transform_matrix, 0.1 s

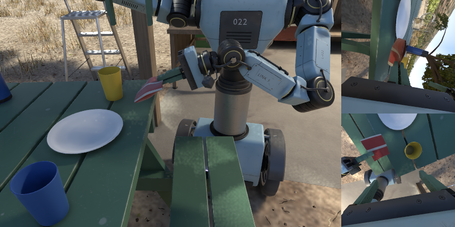R 319 -316 965, 0 0 -100, 0 -100 0, 110. L 396 -205 816, 19 -92 -35, 7 -34 94, 3. Camera 1002 6 1114, -80 -25 -55, -27 96 -5
right matrix: 1.000 0.000 0.001 0.319 0.000 -1.000 0.000 -0.316 0.001 0.000 -1.000 0.965; gripper: 0.110
left matrix: 0.979 0.071 0.189 0.396 0.202 -0.339 -0.919 -0.205 -0.001 0.938 -0.346 0.816; gripper: 0.003

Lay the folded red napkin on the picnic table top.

left matrix: 0.979 0.071 0.189 0.400 0.202 -0.338 -0.919 -0.231 -0.001 0.939 -0.345 0.816; gripper: 0.000
